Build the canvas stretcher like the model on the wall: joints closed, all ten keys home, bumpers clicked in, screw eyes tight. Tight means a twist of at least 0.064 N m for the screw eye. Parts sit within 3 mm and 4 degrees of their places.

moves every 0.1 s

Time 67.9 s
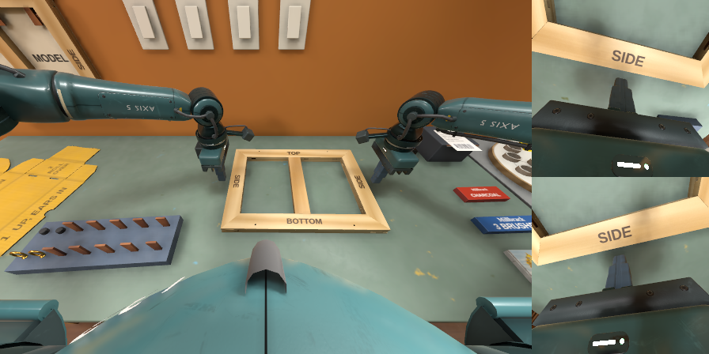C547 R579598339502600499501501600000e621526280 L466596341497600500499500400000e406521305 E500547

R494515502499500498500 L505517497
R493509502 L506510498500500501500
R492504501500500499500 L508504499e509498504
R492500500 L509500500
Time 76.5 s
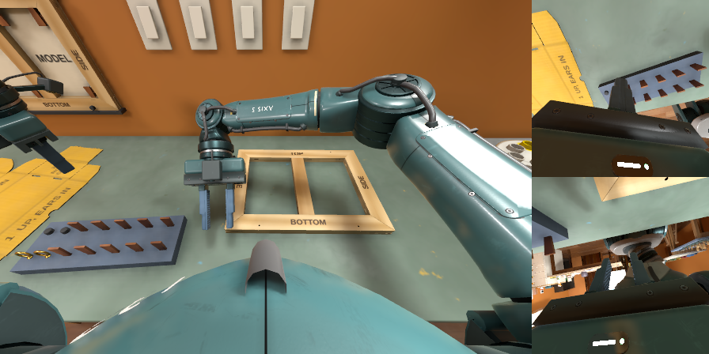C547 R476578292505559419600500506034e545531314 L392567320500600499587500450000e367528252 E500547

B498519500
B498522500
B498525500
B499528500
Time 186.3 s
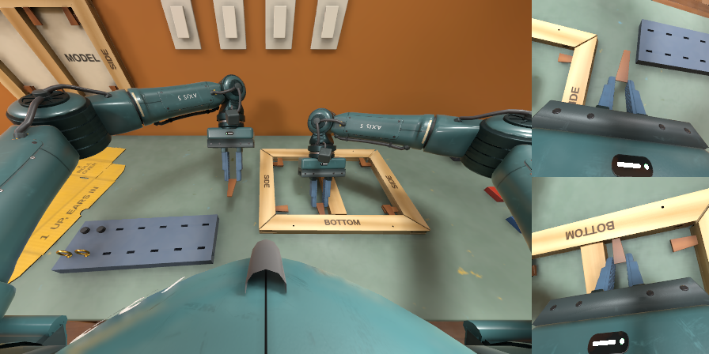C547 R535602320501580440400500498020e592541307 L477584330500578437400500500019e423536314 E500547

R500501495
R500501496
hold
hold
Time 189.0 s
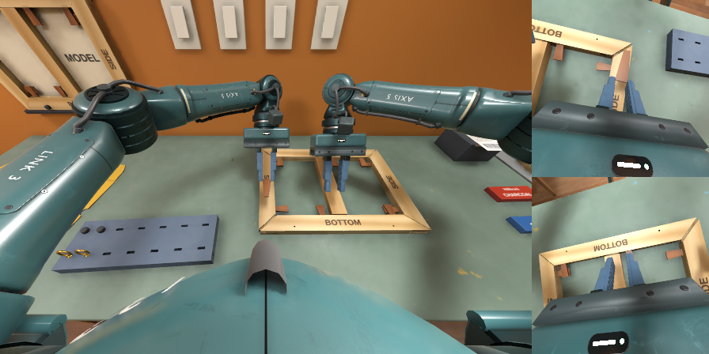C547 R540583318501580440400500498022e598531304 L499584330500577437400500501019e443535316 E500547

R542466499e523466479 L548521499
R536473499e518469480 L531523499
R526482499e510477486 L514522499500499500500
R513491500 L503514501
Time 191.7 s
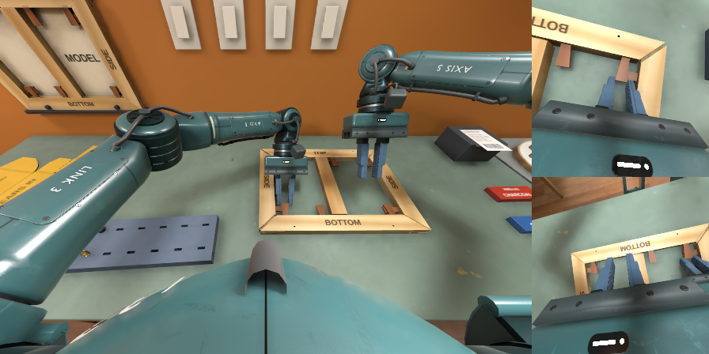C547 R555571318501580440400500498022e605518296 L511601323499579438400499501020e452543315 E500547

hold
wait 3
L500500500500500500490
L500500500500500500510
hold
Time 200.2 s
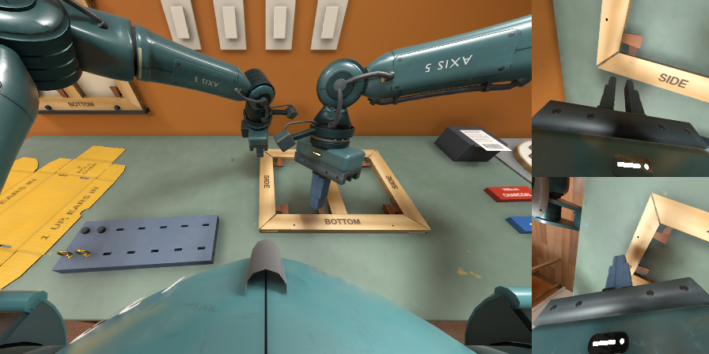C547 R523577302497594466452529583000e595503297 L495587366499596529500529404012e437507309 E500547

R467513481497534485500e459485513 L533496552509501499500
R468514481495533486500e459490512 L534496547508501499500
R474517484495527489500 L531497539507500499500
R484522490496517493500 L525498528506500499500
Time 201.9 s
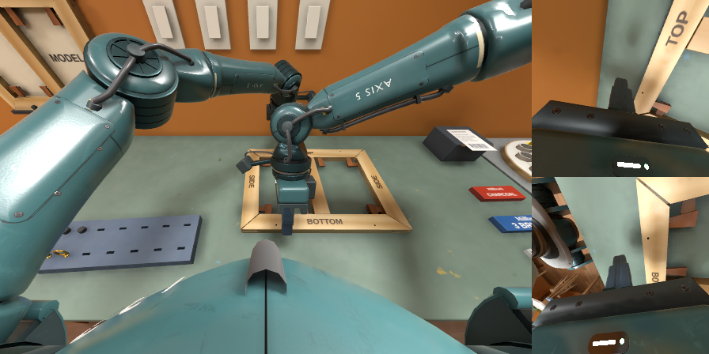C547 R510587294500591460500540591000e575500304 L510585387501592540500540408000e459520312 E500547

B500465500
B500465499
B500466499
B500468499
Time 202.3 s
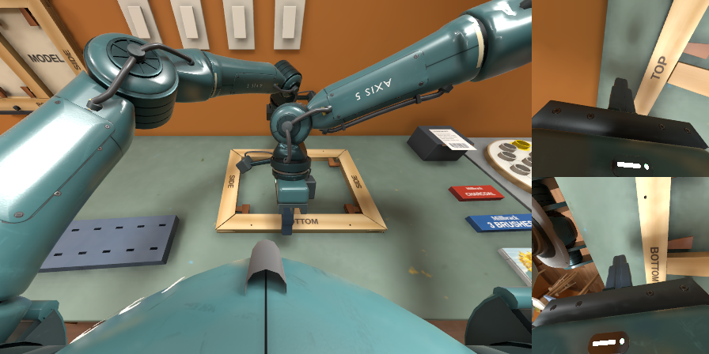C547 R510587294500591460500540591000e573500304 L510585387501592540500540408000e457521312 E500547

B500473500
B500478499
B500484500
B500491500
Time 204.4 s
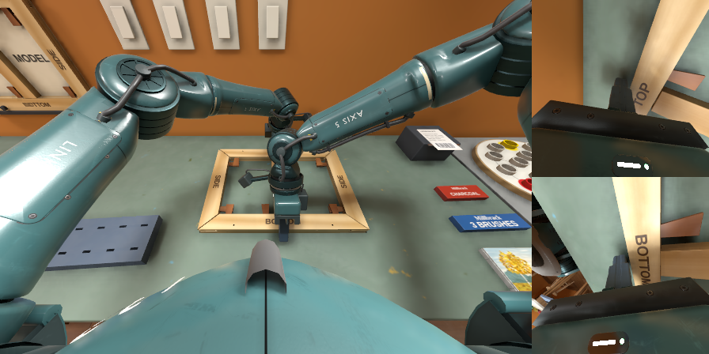C547 R510601297501591459500541591000e571508309 L508598384497591542500542409000e457526314 E500547

R500500509 L500500492
R500500508 L500500493
R500500505500500500500 L500500495
hold
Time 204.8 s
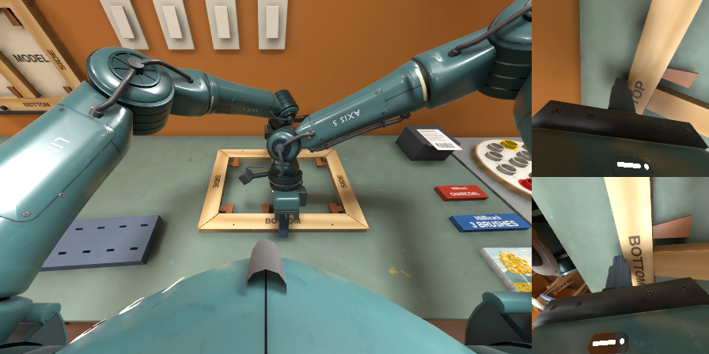C547 R510601298501591458500542591000e571509309 L507598382497591542501542409000e456524313 E500547

hold
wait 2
R500499498 L501500503
R500497493 L500497507
R500486493 L500486507
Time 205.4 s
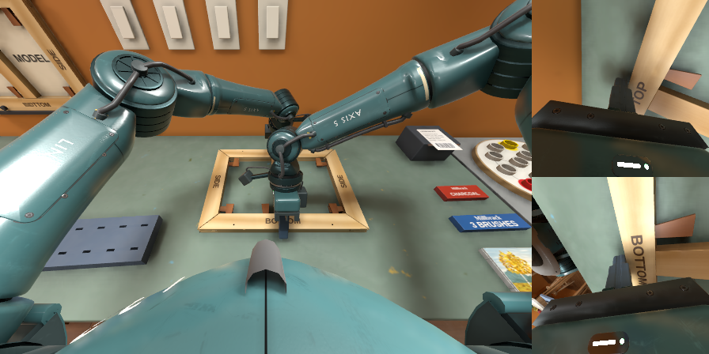C547 R510600297501591458500542591000e571508309 L508598384497591542501542409000e457525313 E500547

R503476498501500500500 L496476501499500500500
R515477510503500500500e516482488 L482476489496500500500
R529485522506500500500 L467485477493500500500
R542493532509500500500 L454494468491500499500
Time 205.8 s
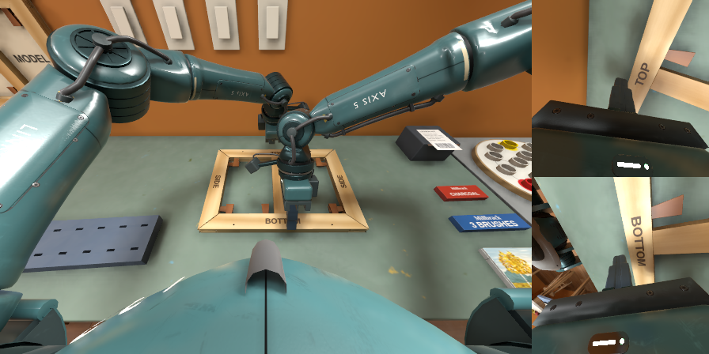C547 R514593300500592461500539592000e578502304 L503590381497592538501538408000e448517313 E500547

R550498538511499500500e543502483 L448500461489500499500
R553501540512499500500e548513483 L444501459488500499500
R554502541512500500500e549522482 L443502458487500500500
R554502542512500500500e547526480 L443502458487500500500
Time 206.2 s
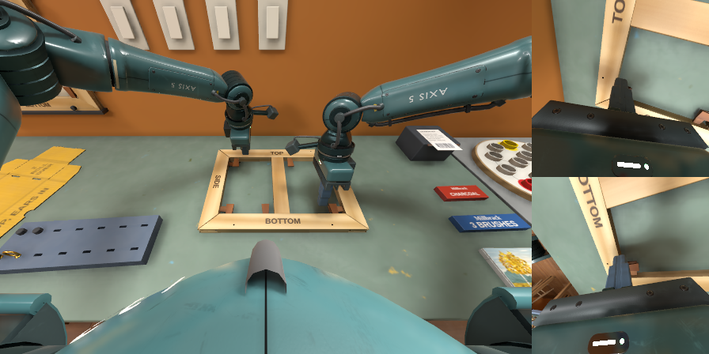C547 R537592317500598478499522598000e598507297 L479590363499597522501522403000e424511309 E500547

R554502542512500499500e538522480 L443502458487499500500
R552501540511500499500e530518481 L444501460488499499500
R549501538511500500500e525517482 L447502462488500499500
R540501531509500500500e519513485 L458502469490500500500
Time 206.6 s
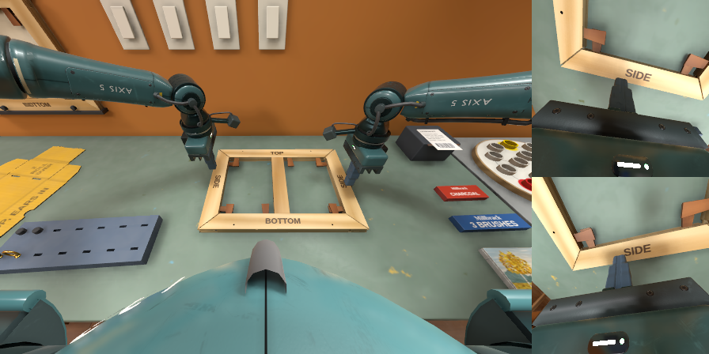C547 R558592334500600494499506600000e612515288 L456590346501600506502506400000e402510299 E500547

R528501521506500499500e511508491 L471501478493500500500e472510484
R514500511 L484501488e483510491
R504500504
R500500501501500500500
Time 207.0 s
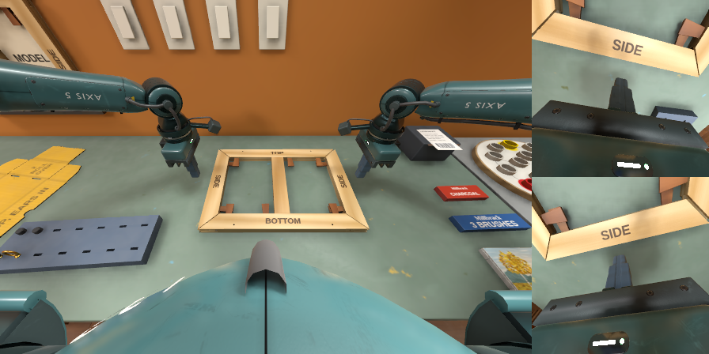C547 R566592340500600499499501600000e615517286 L448591340501600500502500400000e394513294 E500547

hold
hold
hold
R499509500 L503509500500500501500
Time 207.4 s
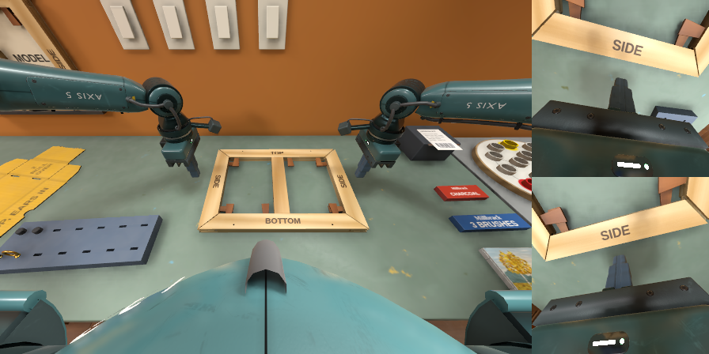C547 R566592340500600500499500600000e615517286 L448591340501600499502499400000e395513294 E500547

R499518500499500500500 L506518500
R499523500 L509523500500500501500
R498521500499500501500 L509522500500500501500
R495514500 L509515500500499501500
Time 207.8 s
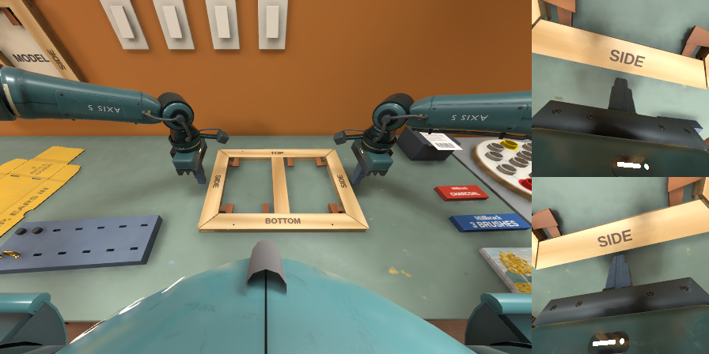C547 R565600340500600499499501600000e614520288 L452599340499600499502499400000e398516298 E500547

R493506500 L509506500
R492500500 L508501500
R492500500 L508500500
R491500500 L509500501
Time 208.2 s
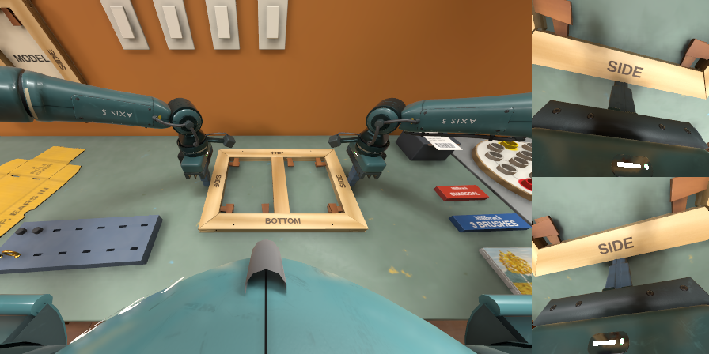C547 R562602340500600499499501600000e612521290 L455600340498600500502500400000e401516300 E500547

R492500500 L508500500
L508499500
R491500499
hold
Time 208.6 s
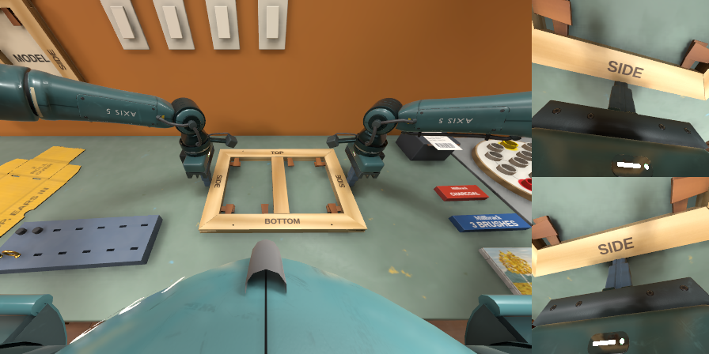C547 R562602340501600499500501600000e612521291 L455600340497600499503499400000e402516301 E500547

hold
hold
hold
hold
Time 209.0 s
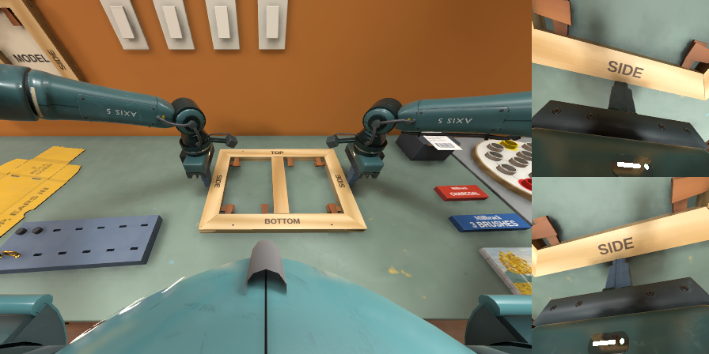C547 R562602340502600499500501600000e611520291 L455600340496600499503499400000e402516301 E500547

hold
hold
hold
hold
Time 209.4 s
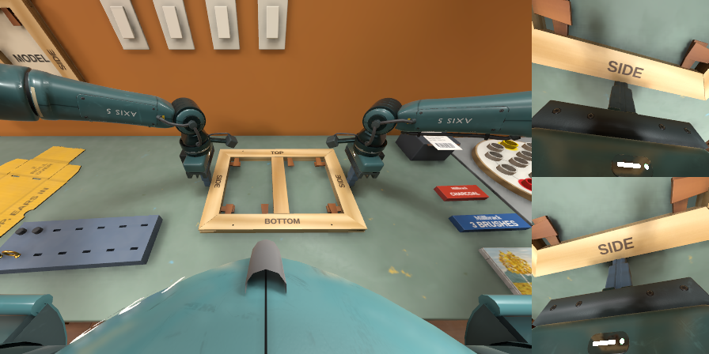C547 R562602340502600499500501600000e611520291 L455600340496600499503499400000e402516301 E500547

hold
hold
hold
hold
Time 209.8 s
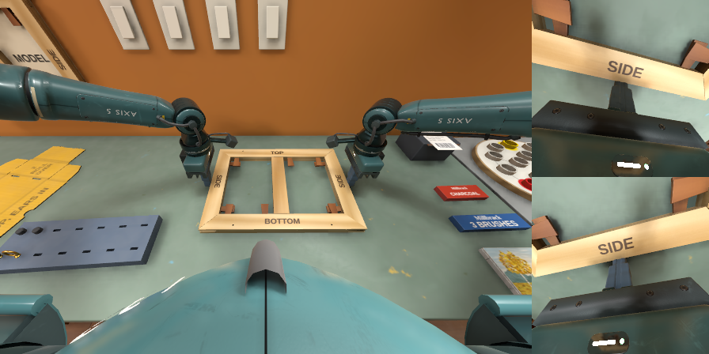C547 R562602340502600499500501600000e611520291 L455600340496600499503499400000e402516301 E500547

hold
hold
hold
hold
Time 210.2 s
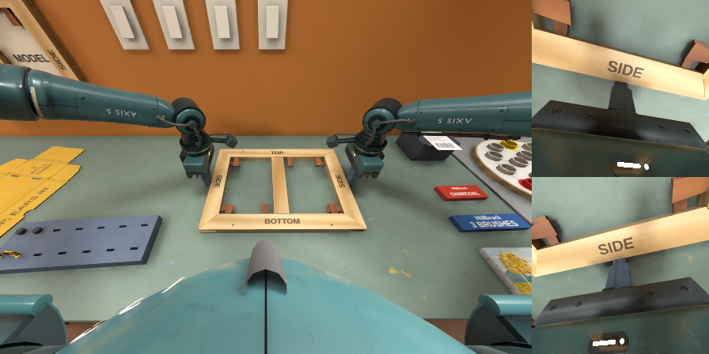C547 R562602340502600499500501600000e611520291 L455600340496600499503499400000e402516301 E500547

hold
hold
hold
hold
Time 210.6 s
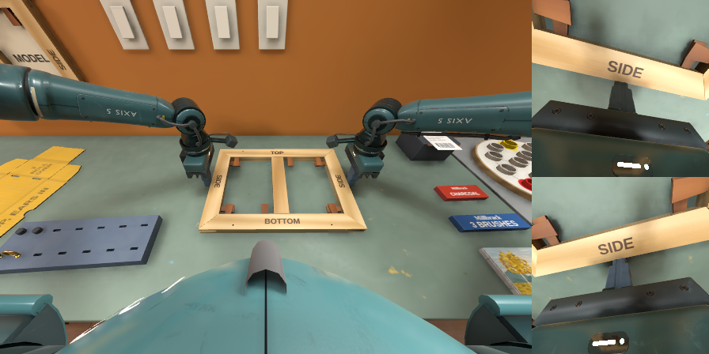C547 R562602340502600499500501600000e611520291 L455600340496600499503499400000e402516301 E500547

hold
hold
hold
hold
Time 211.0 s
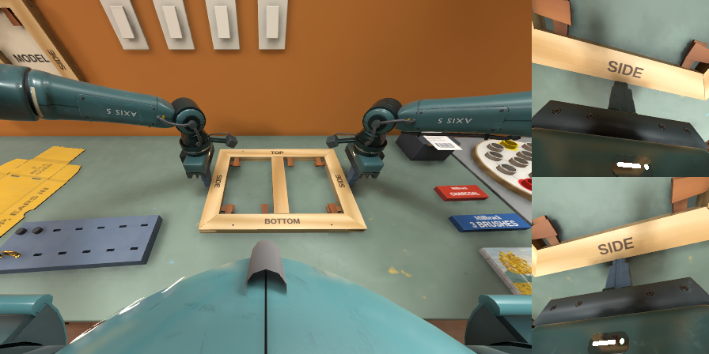C547 R562602340502600499500501600000e611520291 L455600340496600499503499400000e402516301 E500547

hold
hold
hold
hold
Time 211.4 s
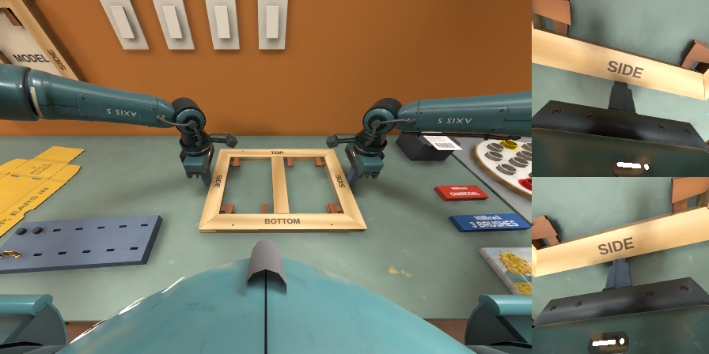C547 R562602340502600499500501600000e611520291 L455600340496600499503499400000e402516301 E500547

hold
hold
hold
hold
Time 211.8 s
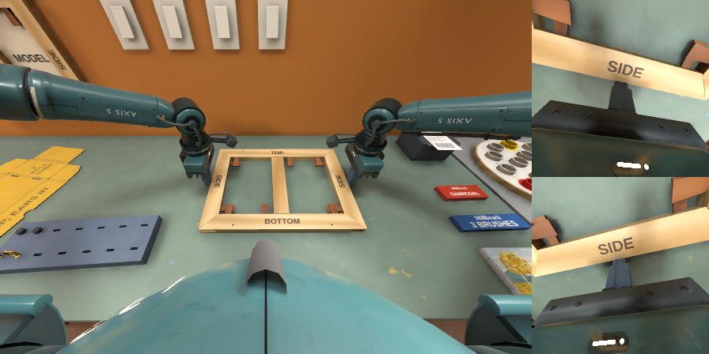C547 R562602340502600499500501600000e611520291 L455600340496600499503499400000e402516301 E500547

hold
hold
hold
hold
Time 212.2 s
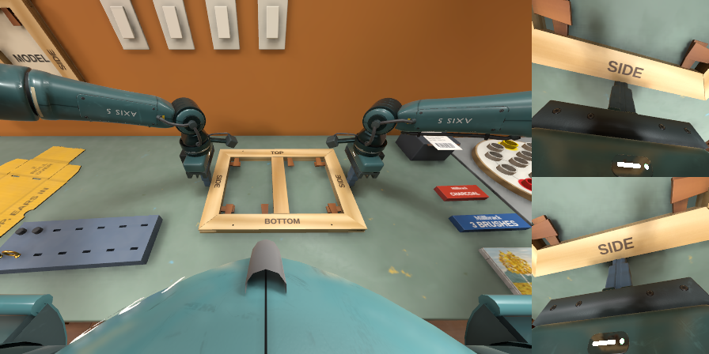C547 R562602340502600499500501600000e611520291 L455600340496600499503499400000e402516301 E500547

hold
hold
hold
hold
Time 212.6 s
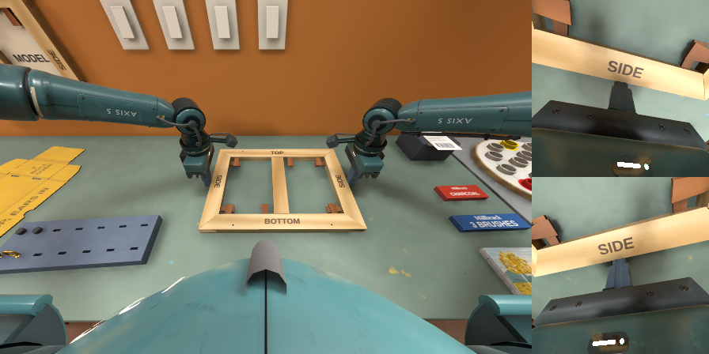C547 R562602340502600499500501600000e611520291 L455600340496600499503499400000e402516301 E500547

hold
hold
hold
hold
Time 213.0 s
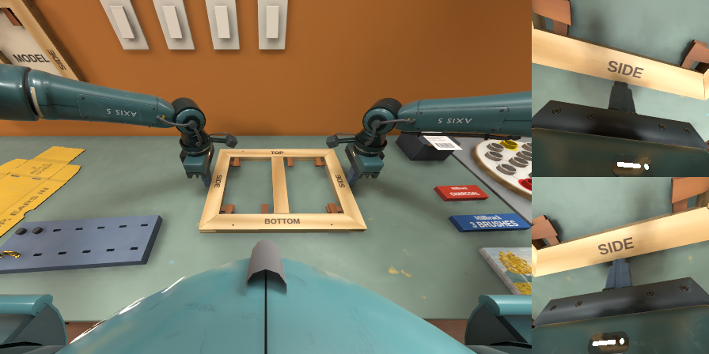C547 R562602340502600499500501600000e611520291 L455600340496600499503499400000e402516301 E500547

hold
hold
hold
hold
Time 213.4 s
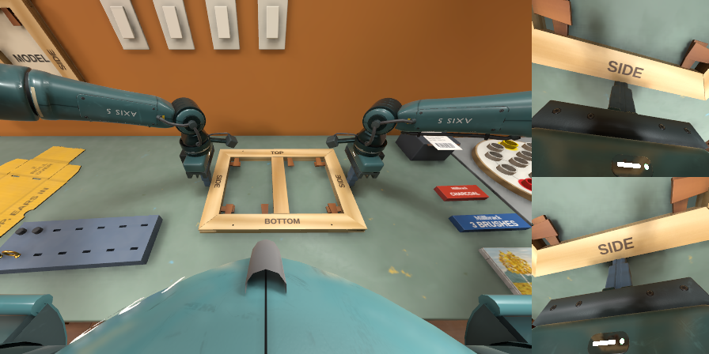C547 R562602340502600499500501600000e611520291 L455600340496600499503499400000e402516301 E500547

hold
hold
hold
hold
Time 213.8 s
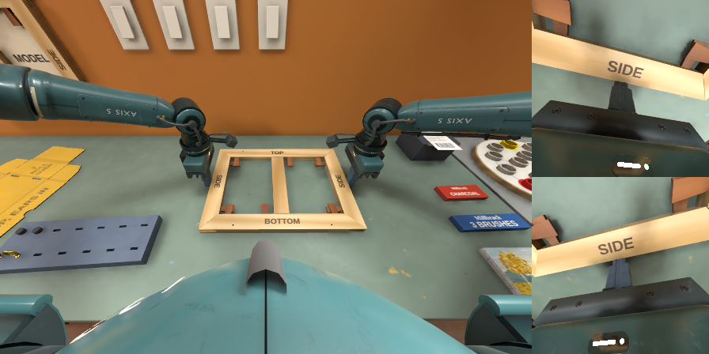C547 R562602340502600499500501600000e611520291 L455600340496600499503499400000e402516301 E500547

hold
hold
hold
hold
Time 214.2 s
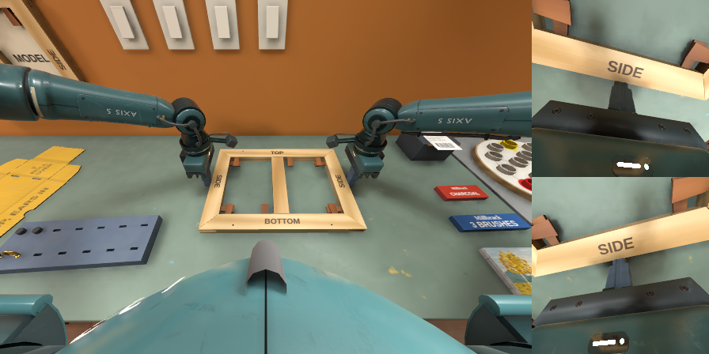C547 R562602340502600499500501600000e611520291 L455600340496600499503499400000e402516301 E500547

hold
hold
hold
hold
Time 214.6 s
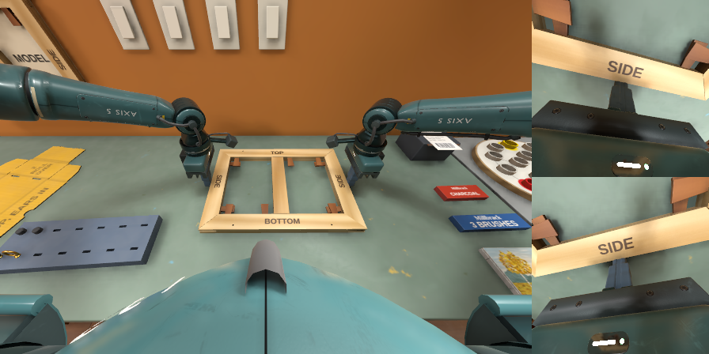C547 R562602340502600499500501600000e611520291 L455600340496600499503499400000e402516301 E500547

hold
hold
hold
hold
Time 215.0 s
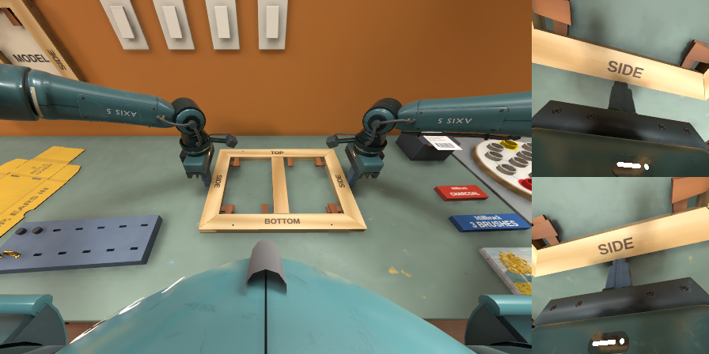C547 R562602340502600499500501600000e611520291 L455600340496600499503499400000e402516301 E500547

hold
hold
hold
hold
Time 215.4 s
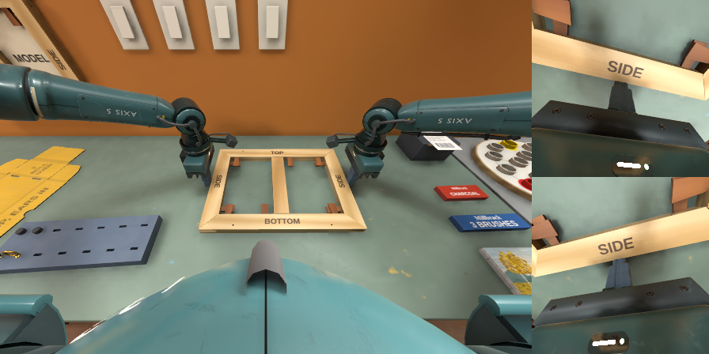C547 R562602340502600499500501600000e611520291 L455600340496600499503499400000e402516301 E500547

hold
hold
hold
hold
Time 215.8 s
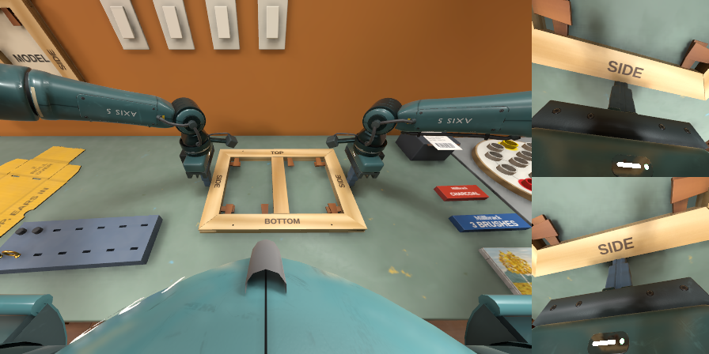C547 R562602340502600499500501600000e611520291 L455600340496600499503499400000e402516301 E500547

hold
hold
hold
hold
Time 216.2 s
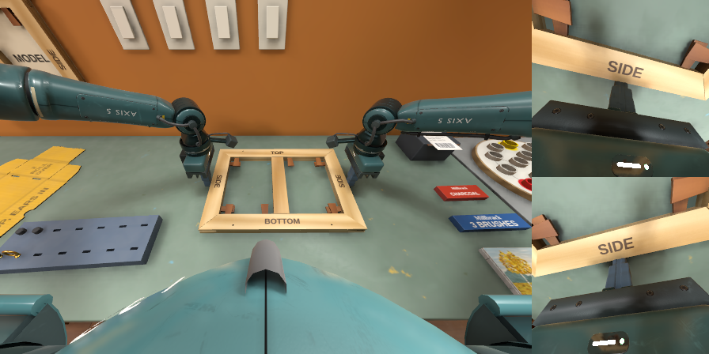C547 R562602340502600499500501600000e611520291 L455600340496600499503499400000e402516301 E500547

hold
hold
hold
hold
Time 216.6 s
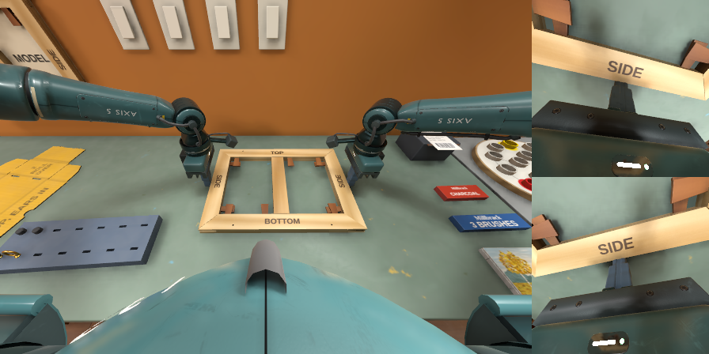C547 R562602340502600499500501600000e611520291 L455600340496600499503499400000e402516301 E500547

hold
hold
hold
hold
